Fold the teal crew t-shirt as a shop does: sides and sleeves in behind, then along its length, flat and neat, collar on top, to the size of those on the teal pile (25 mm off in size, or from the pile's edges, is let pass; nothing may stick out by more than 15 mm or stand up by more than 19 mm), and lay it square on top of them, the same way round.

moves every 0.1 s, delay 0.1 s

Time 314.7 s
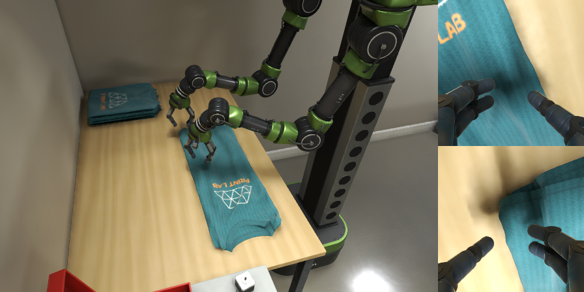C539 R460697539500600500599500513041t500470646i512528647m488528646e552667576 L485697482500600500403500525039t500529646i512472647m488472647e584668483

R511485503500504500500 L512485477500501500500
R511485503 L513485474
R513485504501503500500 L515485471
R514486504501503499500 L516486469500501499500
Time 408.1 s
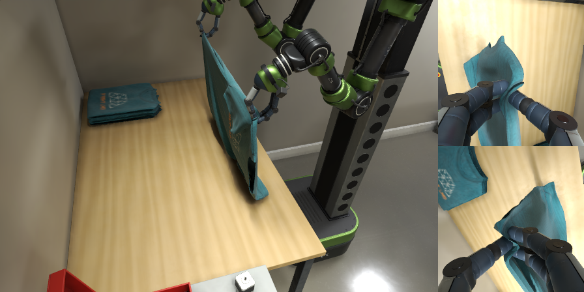C539 R485614581472595487596528499000t500494644i512504647m488504646e573631599 L529622442471595488406469486000t500504644i512489646m488490646e615632486

R502498501
hold
hold
hold
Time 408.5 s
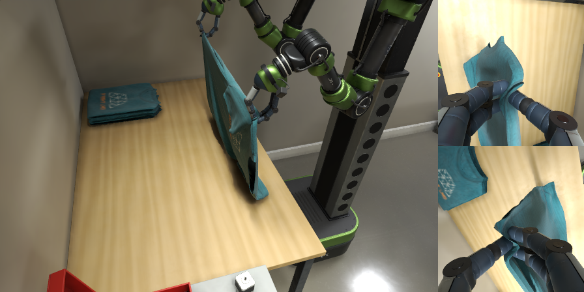C539 R485614581472595487596528499000t500494644i512504647m488504646e573631599 L529621442471595488406469486000t500504644i512489646m488490646e615632486

hold
hold
hold
hold
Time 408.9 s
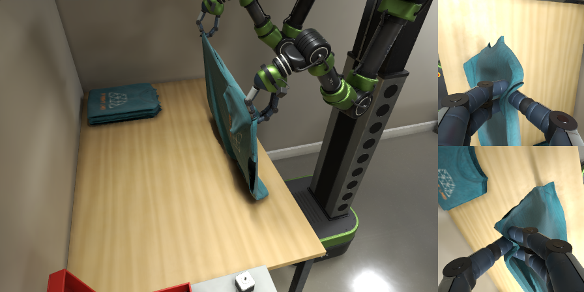C539 R485614581472595487596528499000t500494644i512504647m488504646e573631599 L529621442471595488406469486000t500504644i512489646m488490646e615632486

hold
B499500500
L501499500 B493500500
B482500500
B468500500
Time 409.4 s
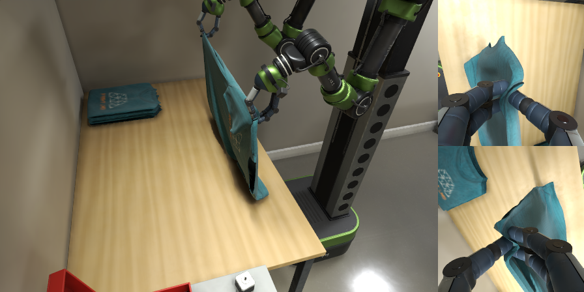C539 R486614582472595488596528499000t500494644i512504647m488504646e574631600 L530622443471595488406470486000t500504644i512489646m488490646e616632487

B456500500
B447500500
B440500501
B437500501
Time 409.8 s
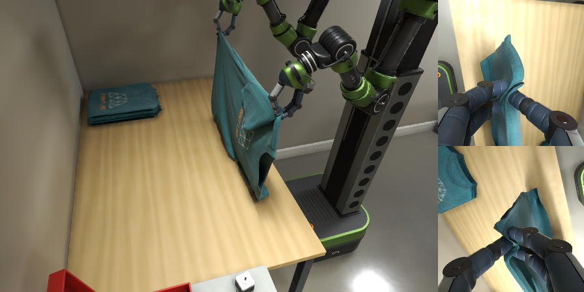C539 R510614589472595487596528499000t500494644i512504647m488504646e598631607 L554621450471595488406469485000t500504644i512489646m488490646e640633494

B438500500
B442500500
B448500500
B457500500
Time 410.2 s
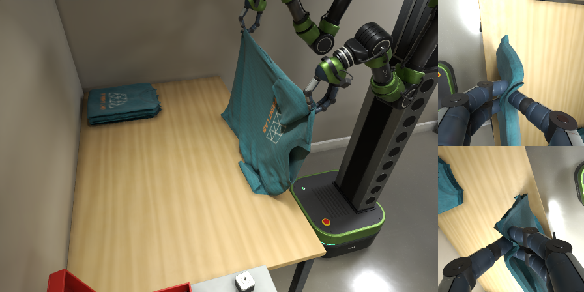C539 R534614596472595487596528499000t500494644i512504647m488504646e621631614 L578621457471595488406469485000t500504644i512489646m488490646e663632501

B468500500
B480500500
hold
hold
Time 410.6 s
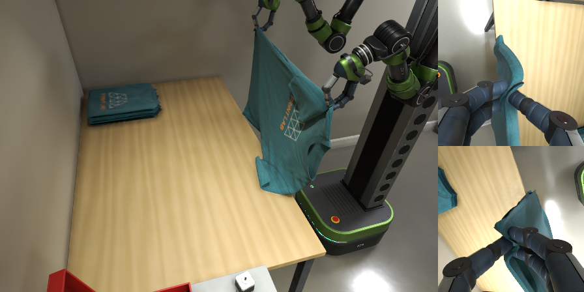C539 R544613600471595487596529499000t500494644i512504647m488504646e631631617 L588621461471595488406469486000t500504644i512489646m488490646e673632504

hold
hold
hold
hold
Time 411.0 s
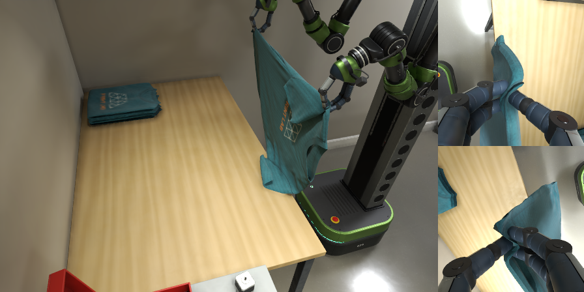C539 R541614599472595487596528499000t500494644i512504647m488504646e630631617 L585622460471595488406470485000t500504644i512489646m488490646e672632504

hold
hold
hold
hold
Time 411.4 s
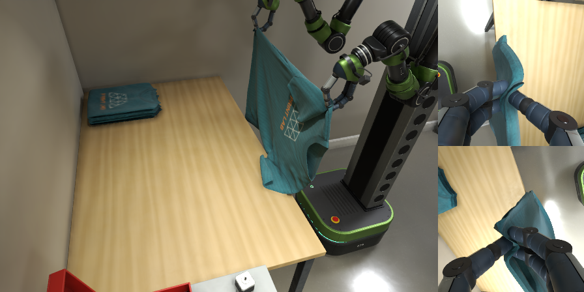C539 R543614599472595487596528499000t500494644i512504647m488504646e631631617 L587621460471595488406469485000t500504644i512489646m488490646e673632504

hold
hold
hold
hold
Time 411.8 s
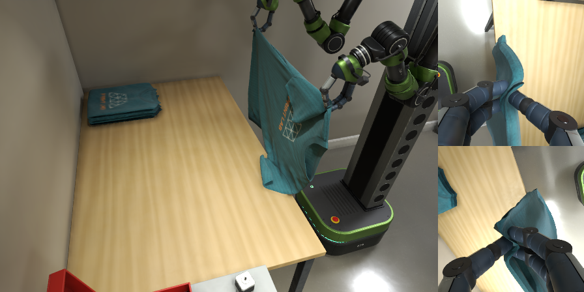C539 R542614599472595487596528499000t500494644i512504647m488504646e630631617 L586622460471595488406470485000t500504644i512489646m488490646e673632504

hold
hold
hold
hold
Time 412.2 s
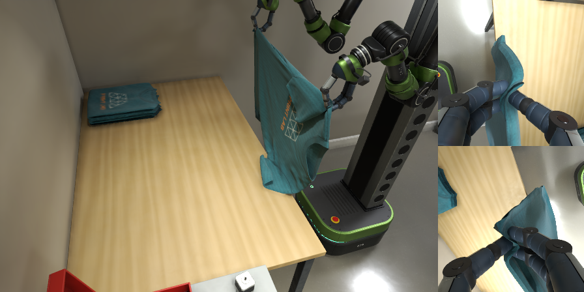C539 R542614599472595487596528499000t500494644i512504647m488504646e630631617 L586621460471595488406469485000t500504644i512489646m488490646e673632504

R502499501
hold
L502499501
hold
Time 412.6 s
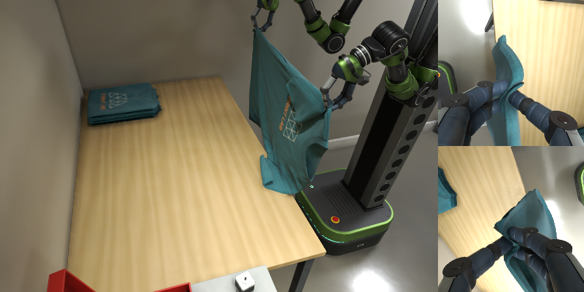C539 R542614599472595487596528499000t500494644i512504647m488504646e631631617 L586621460471595488406469485000t500504644i512489646m488490646e673632504

hold
hold
hold
hold
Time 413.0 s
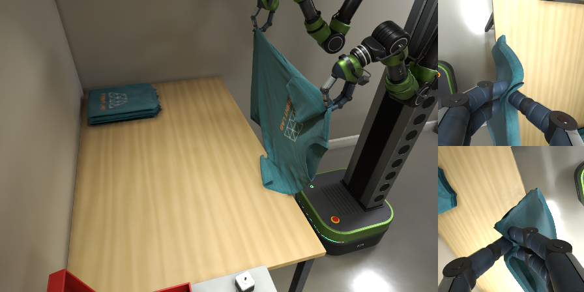C539 R542614599472595487596528499000t500494644i512504647m488504646e631631617 L586621460471595488406469485000t500504644i512489646m488490646e673632504

hold
hold
hold
hold
hold
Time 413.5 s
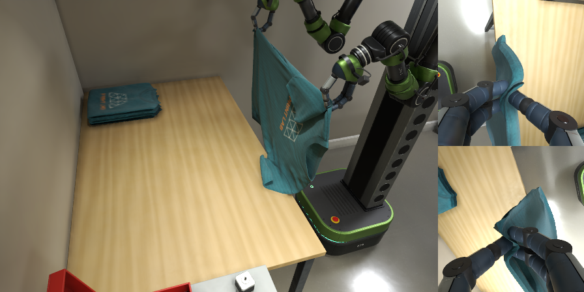C539 R542614599472595487596528499000t500494644i512504647m488504646e631631617 L586621460471595488406469485000t500504644i512489646m488490646e673632504

hold
hold
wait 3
R501501501 L501501500
R501506501e499507500 L501506500e499507499
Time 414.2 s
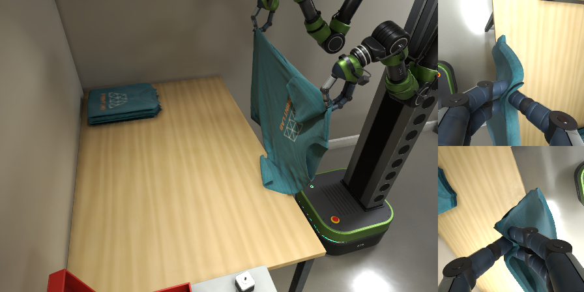C539 R542614599472595487596528499000t500494644i512504647m488504646e631631617 L586621460471595488406469485000t500504644i512489646m488490646e673632504

R501513501e499514500 L502513500e499514499
R501520501e499521500 L502520500e499521499
R501526500e501524500 L501526500e501524501
R501530500e504526501 L501530500e503526502
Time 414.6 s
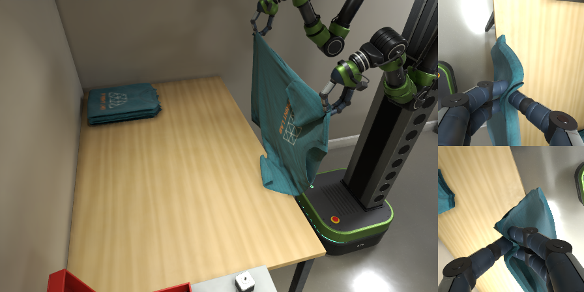C539 R542619599472595487596528499000t500494644i512504647m488504646e631635617 L587627460471595488406469485000t500504644i512489646m488490646e673636504

R501528501e503526500 L501529500e502526501
R501525501e500525500 L502526500e500525500
R501524501e499525500 L502524500e499525499
R501525501e499525500 L501524501e499525499
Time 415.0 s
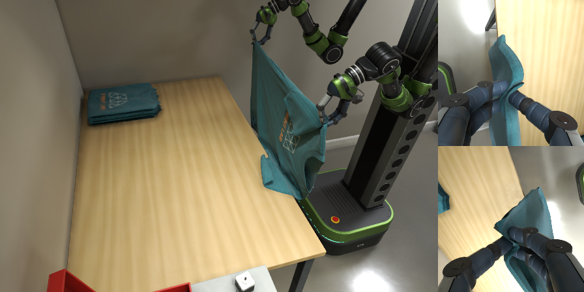C539 R542630599472595487596528499000t500494644i512504647m488504646e632644618 L586637460471595488406469485000t500504644i512489646m488490646e674646505

R501525501e500525500 L501525501e499525500
R501524501e499525500 L501523500e499525499
R501523501e499525500 L501524500e499525499
R502523501e499525500 L501523500e499525499
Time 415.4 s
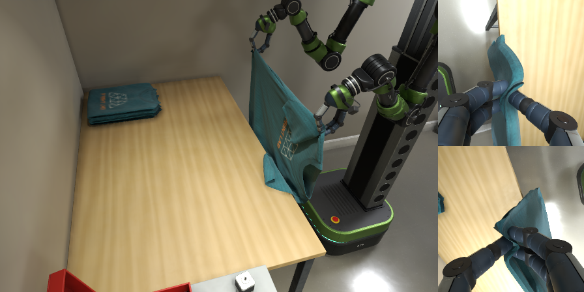C539 R542640599472595487596528499000t500494644i512504647m488504646e632655618 L586647460471595488406469485000t500504644i512489646m488490646e674657505

R501523501e499525500 L501524500e499525499
R501523501e498525500 L501523500e499525499
R501524500e498525500 L502524500e499525499
R501525500e499525500 L502524500e499525499
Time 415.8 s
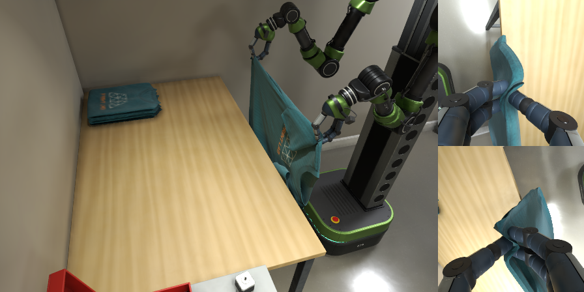C539 R542648599472595487596528499000t500494644i512504647m488504646e632664618 L586656460471595488406469485000t500504644i512489646m488490646e674666505

R501525500e499525500 L501524500e499525500
R501523501e498525500 L501523501e499525499
R501519501e495524499 L501520501e496524498
R501513501e494519499 L501514500e496519497
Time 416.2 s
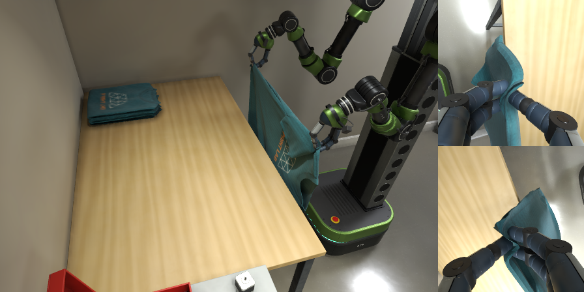C539 R542657599472595487596528499000t500494644i512504647m488504646e631673618 L586665460471595488406469485000t500504644i512489646m488490646e673675505

hold
L501501500
hold
hold
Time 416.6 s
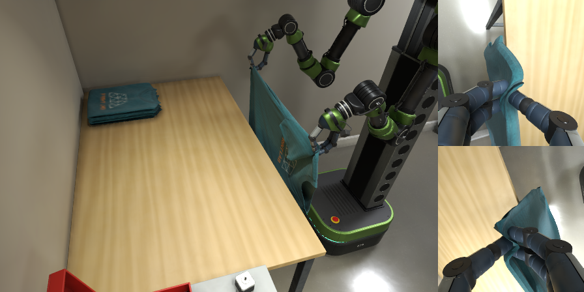C539 R542659599472595487596528499000t500494644i512504647m488504646e630676617 L586666460471595488406469485000t500504644i512489646m488490646e672677504

hold
R501500501
hold
hold
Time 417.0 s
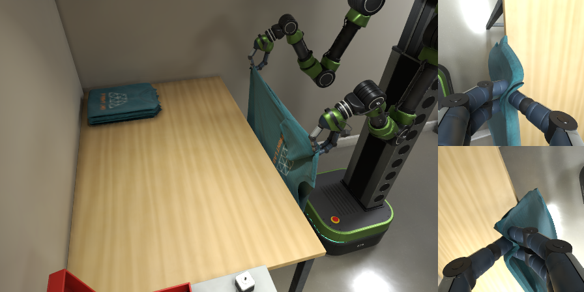C539 R542659599472595487596528499000t500494644i512504647m488504646e631676617 L586666460471595488406469485000t500504644i512489646m488490646e673677504

hold
hold
hold
hold
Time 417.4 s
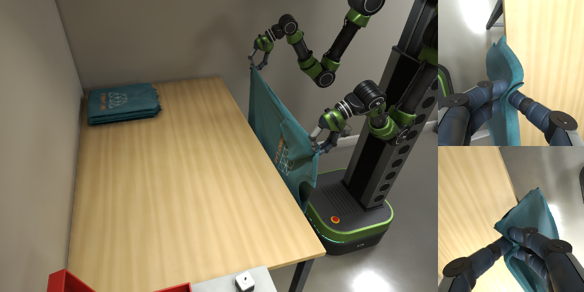C539 R542659599472595487596528499000t500494644i512504647m488504646e631676617 L586666460471595488406469485000t500504644i512489646m488490646e673677504

hold
hold
hold
hold
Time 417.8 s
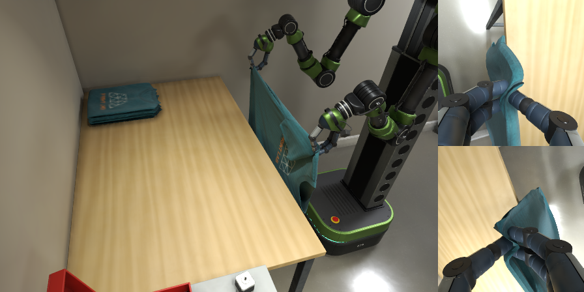C539 R542659599472595487596528499000t500494644i512504647m488504646e631676617 L586666460471595488406469485000t500504644i512489646m488490646e673677504

hold
hold
hold
hold
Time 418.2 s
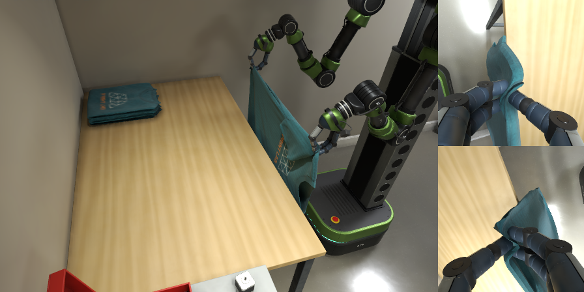C539 R542659599472595487596528499000t500494644i512504647m488504646e631676617 L586666460471595488406469485000t500504644i512489646m488490646e673677504

hold
hold
hold
hold
hold
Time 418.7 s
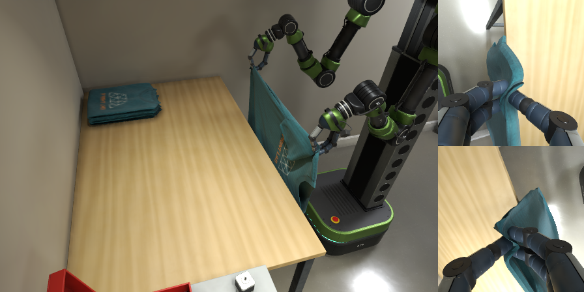C539 R542659599472595487596528499000t500494644i512504647m488504646e631676617 L586666460471595488406469485000t500504644i512489646m488490646e673677504

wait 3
R499500501 L500500499
R497500500500500501500 L498500498
R493501500 L494501496499500501500
R490502500499500502500 L491501494
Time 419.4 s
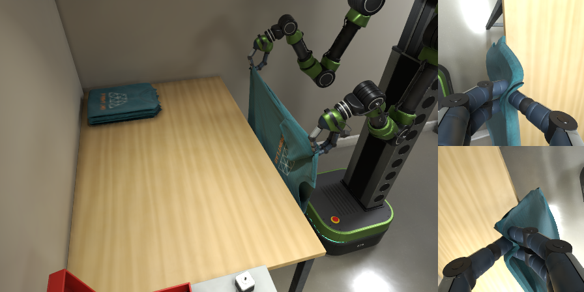C539 R542659599472595487596529499000t500494644i512504647m488504646e630676617 L586667460471595488406469485000t500504644i512489646m488490646e672677504

R489502500499500502500 L490502493499500502500
R489502500499500502500 L490501493499500502500
R491501500499500502500 L492501494
R493500500 L495500496499500501500
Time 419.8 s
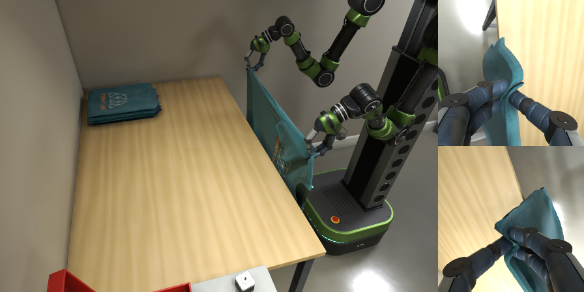C539 R537660599470594486595530499000t500494644i512504647m488505646e629675617 L581667457469594487407467486000t500504644i512489646m488490646e671677503

L498500498
L500500499
hold
hold
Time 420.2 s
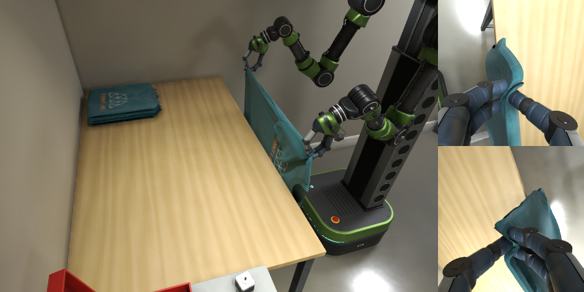C539 R536660599469594486595531499000t500494644i512504647m488505646e629675617 L580668457469594487407467486000t500504644i512490646m488490646e670676503

hold
hold
hold
hold
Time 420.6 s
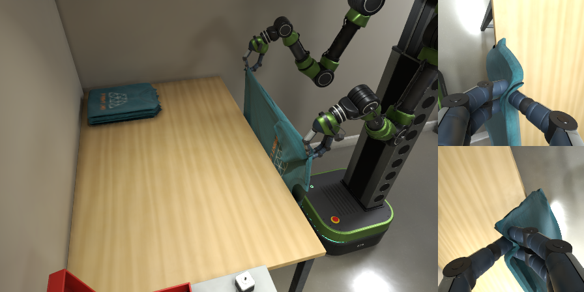C539 R536660599469594486595531499000t500494644i512504647m488505646e629675617 L580668457469594486407467486000t500504644i512490646m488490646e670676503

B502500500
B508501500
B515501500
B522502500
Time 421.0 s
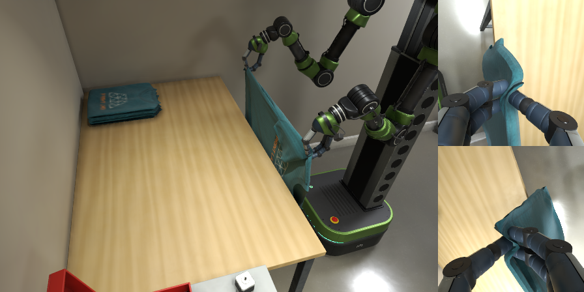C539 R535660598469594486595531499000t500494644i512504647m488505646e628675617 L579667456469594486407467486000t500504644i512490646m488490646e669676502

B529503500
B536503500
B542503501
B546504501
